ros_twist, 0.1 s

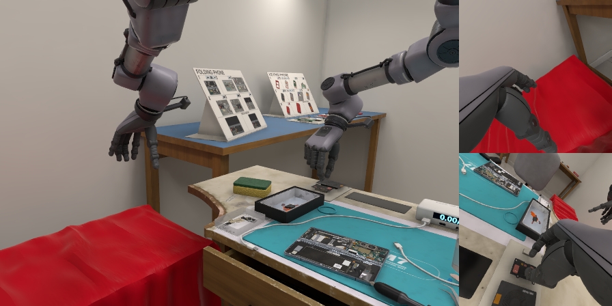R 300 -447 812, 0 1 -100, 16 99 1, 10, tips 15 28 124, 22 62 125, 5 43 74, -11 40 66, -27 38 59. L 619 -70 864, 0 0 -100, -100 0 0, 96, tips 15 12 123, 26 -105 124, 5 -106 125, -16 -106 122, -40 -102 103. Base. Camera -87 378 1077, 65 -72 -23, -74 -67 2

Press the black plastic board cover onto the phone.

right_twist: {linear: {x: 0.007, y: -0.010, z: -0.005}, angular: {x: 0.00, y: -0.04, z: -0.04}}
right_gripper: {position: 0.010}
right_thumb: {thumb_x: 0.000, thumb_y: -0.022, thumb_z: 0.011}
right_index: {index_x: 0.005, index_y: 0.037, index_z: 0.009}
right_middle: {middle_x: 0.000, middle_y: 0.005, middle_z: 0.017}
right_ring: {ring_x: 0.000, ring_y: -0.001, ring_z: 0.012}
right_little: {little_x: -0.001, little_y: 0.000, little_z: 0.013}
left_twist: {linear: {x: 0.000, y: 0.000, z: 0.000}, angular: {x: 0.00, y: 0.00, z: 0.00}}
left_gripper: {position: 0.096}
left_thumb: {thumb_x: 0.000, thumb_y: 0.000, thumb_z: 0.000}
left_index: {index_x: 0.000, index_y: 0.000, index_z: 0.000}
left_middle: {middle_x: 0.000, middle_y: 0.000, middle_z: 0.000}
left_ring: {ring_x: 0.000, ring_y: 0.000, ring_z: 0.000}
left_little: {little_x: 0.000, little_y: 0.000, little_z: 0.000}
cmd_vel: {linear: {x: 0.000, y: 0.000}, angular: {z: 0.00}}
